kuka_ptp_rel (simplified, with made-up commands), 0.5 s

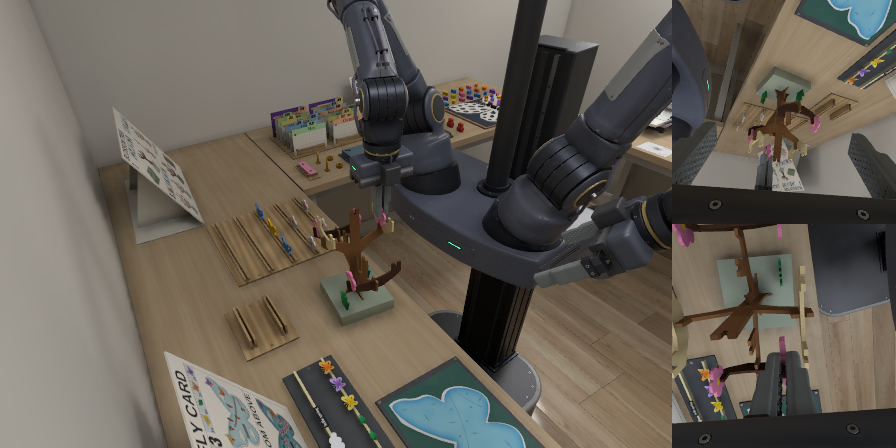R joints -19 30 27 109 -31 63 -15, 345 -1 252, -1 0 -100, -98 20 0, 4. L joints -8 -7 -52 112 18 80 -125, 283 328 313, 18 -66 -73, 97 26 0, 110. Torso joints 579. Base. Camera 816 547 731, -45 -68 -58, -82 57 -4

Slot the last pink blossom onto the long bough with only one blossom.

R: PTP_REL {A1 -7.08, A2 11.64, A3 -2.88, A4 -6.09, A5 -4.00, A6 -3.42, A7 7.77}
R: GRIP(0.5)
L: PTP_REL {A1 -0.01, A2 -0.17, A3 0.10, A4 0.09, A5 -0.11, A6 -0.05, A7 0.13}
